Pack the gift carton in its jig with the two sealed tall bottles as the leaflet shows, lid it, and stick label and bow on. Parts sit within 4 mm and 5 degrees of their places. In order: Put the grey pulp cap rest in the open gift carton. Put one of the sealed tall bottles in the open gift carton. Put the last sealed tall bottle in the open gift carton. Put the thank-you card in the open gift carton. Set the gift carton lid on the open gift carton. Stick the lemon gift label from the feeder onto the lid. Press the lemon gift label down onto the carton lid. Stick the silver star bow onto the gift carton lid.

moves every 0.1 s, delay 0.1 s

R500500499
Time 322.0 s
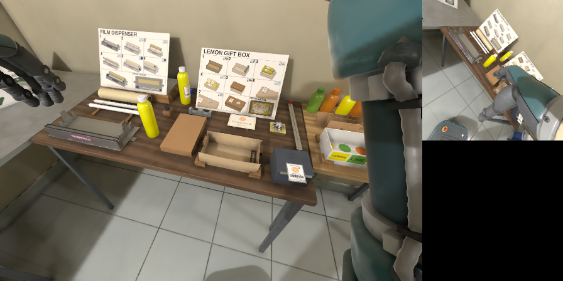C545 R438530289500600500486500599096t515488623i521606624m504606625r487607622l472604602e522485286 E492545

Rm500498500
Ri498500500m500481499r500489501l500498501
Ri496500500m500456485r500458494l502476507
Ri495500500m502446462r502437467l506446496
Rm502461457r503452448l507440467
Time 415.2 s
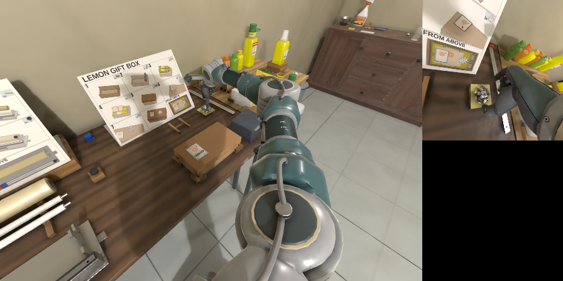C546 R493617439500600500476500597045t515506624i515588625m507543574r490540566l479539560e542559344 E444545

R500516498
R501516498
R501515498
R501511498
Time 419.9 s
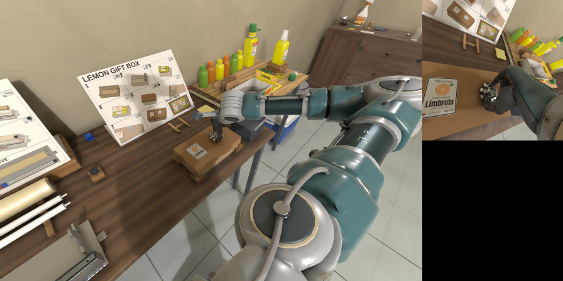C546 R505614374499600500477500597030t515515624i514576626m507544566r490542559l478540554e585544316 E444545

hold
Rt500503500i501497500
Rt500501500i500500501
Rt500499500i500501500
Rt500498500i500501500
Rt500497500i500502499
R499500499t500497500i500503500
Rt500492500i500509500m500499503r500500502l500500502
Ri500509500m500499505l500500503
Rt500496500m500500506l500500503
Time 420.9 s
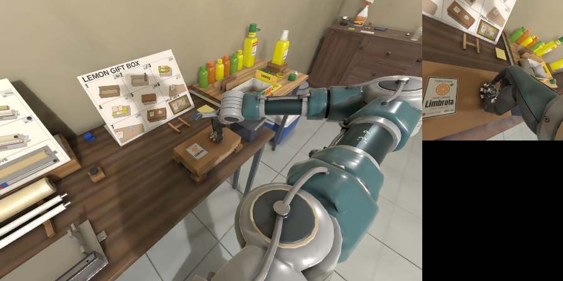C546 R505614374499600500477500597040t515509624i514583626m507544568r490541560l478540555e584544316 E444545

Ri501503500m500500505r500500502
Rl500500502
Rr500500502
R500494499r499500502
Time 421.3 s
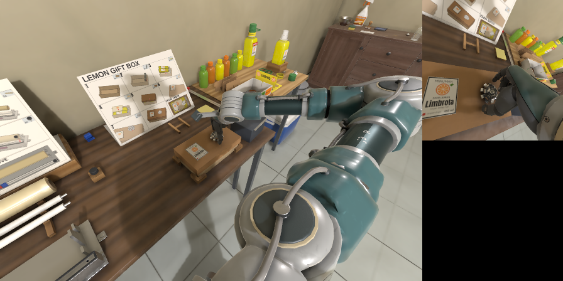C546 R505614374499600500477500597044t515506624i515587625m507543574r490541563l478540558e584544316 E444545

R500484499
R500471499r500500502l501499501
R499461499
R499454499r500499501e503503496
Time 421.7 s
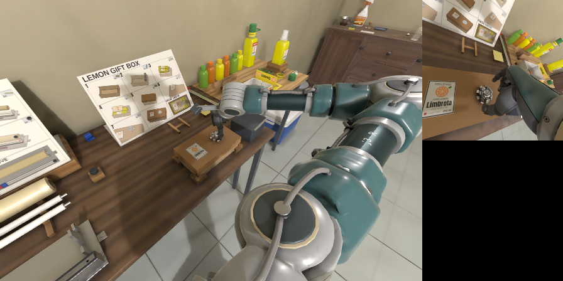C546 R505604374499600500477500597044t515506624i515587625m507543574r490541565l479539559e586543314 E444545

R499450499r500499501e502506498
R500455499
R500466499
R499480499
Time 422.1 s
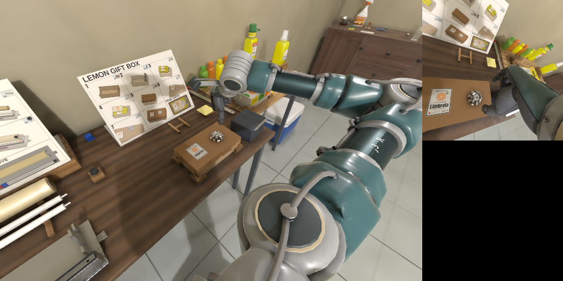C546 R505587374499600500477500597044t515506624i515587625m507543574r490540566l479539559e586545314 E444545

R499491499
hold
hold
hold
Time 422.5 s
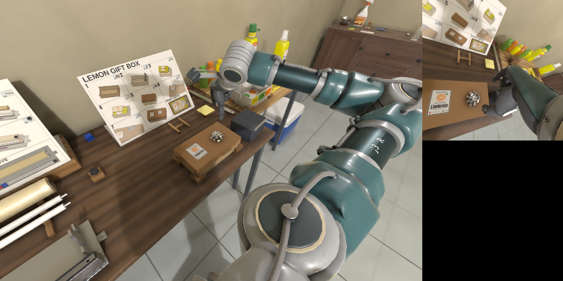C546 R505584374499600500477500597044t515506624i515587625m507543574r490540566l479539559e586545314 E444545

hold
hold
R499500499
hold
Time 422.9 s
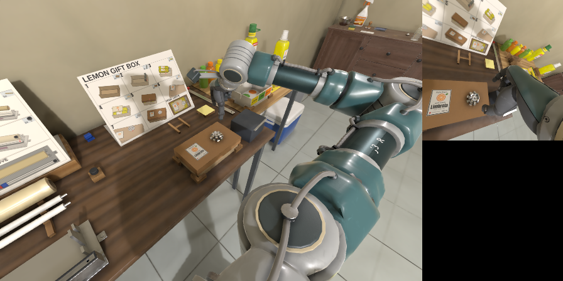C546 R505585374499600500477500597044t515506624i515587625m507543574r490540566l479539559e586545314 E444545

hold
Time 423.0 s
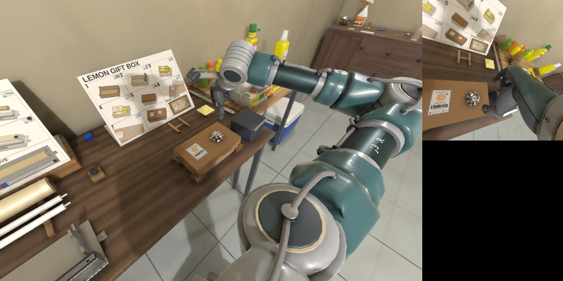C546 R505585374499600500477500597044t515506624i515587625m507543574r490540566l479539559e586545315 E444545

hold
hold
hold
hold
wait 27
done
